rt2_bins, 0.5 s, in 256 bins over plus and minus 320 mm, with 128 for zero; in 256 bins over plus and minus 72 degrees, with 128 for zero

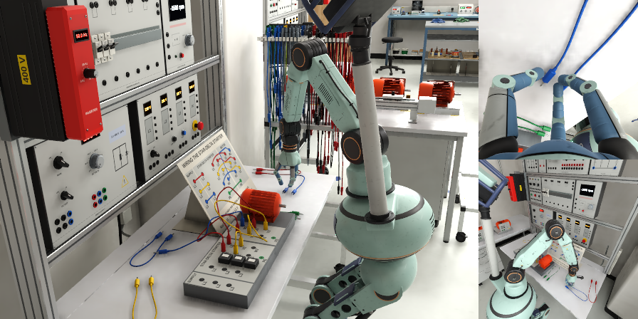R 288 -255 39, 0 0 -100, -100 -3 0, 19, tips 0 -34 147, 7 4 147, -9 5 147. Base. Camera -184 1589 881, 33 -87 -36, -94 -34 -3

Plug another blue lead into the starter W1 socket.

0 128 128 118 128 128 128 220 128 128 128 129 128 128 128 129 128 128 128 128
